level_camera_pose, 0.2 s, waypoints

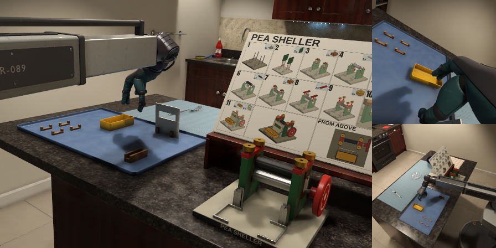R -157 273 1096, -8 100 -2, -64 -4 76, 74, tips 15 3 122, 24 92 122, 6 92 123, -9 31 78, -18 32 70. Base. Camera 381, 2 29 96, 100 -7 0
R461568524492600498436496576074t500500500i500500500m500500500r500500500l500500500 B500500500

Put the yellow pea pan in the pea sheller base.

R452573534496600499427498568075r499500500l500500501
